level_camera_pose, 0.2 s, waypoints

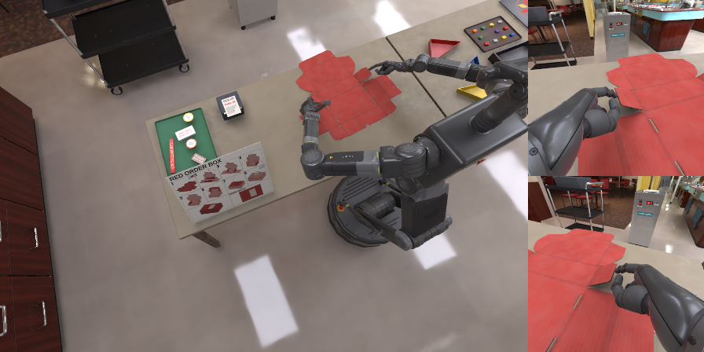R 597 1271 1053, -50 83 -24, -45 -2 89, 0, tips 33 78 95, 32 114 120, 5 40 64, -10 37 58, -22 38 55. L 236 1270 854, 48 83 30, 50 2 -86, 0, tips 32 -78 94, 31 -112 120, 6 -40 64, -10 -38 59, -22 -38 54. Base. Camera 1309, -3 94 35, 100 3 0
R649818513450583476455498589000t500500500i500500500m500500500r500500500l500500500 L559818463548583530550502414000t500500500i500500500m500500500r500500500l500500500 B500500500

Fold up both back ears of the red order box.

R648819512451583473452500588000i503491503l501499499 L561818464549583527548500412000i503506503l500501501
